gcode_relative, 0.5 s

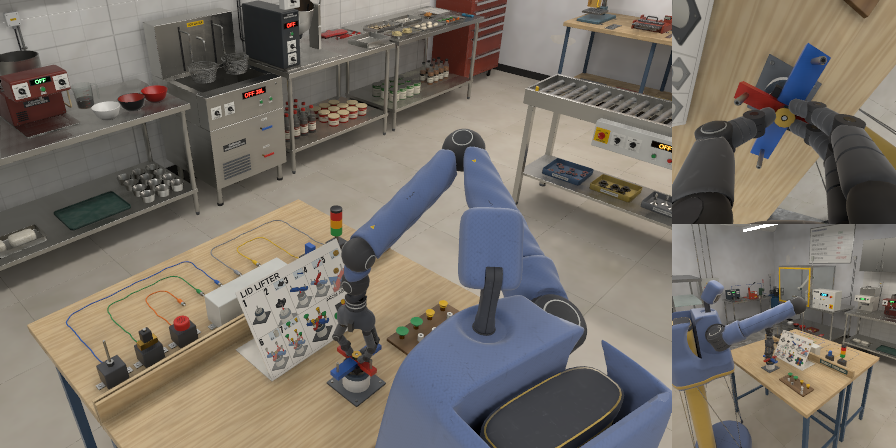R 532 -35 133, -1 -2 -100, -80 -59 2, 17, tips 0 -22 176, 15 16 177, -15 19 178. Base. Camera -509 672 1372, 72 -44 -53, -53 -85 -1

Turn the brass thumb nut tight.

G91 G1 X-0.6 Y-0.7 Z-0.1 A0.7 B0.0 C-49.8 S2.0
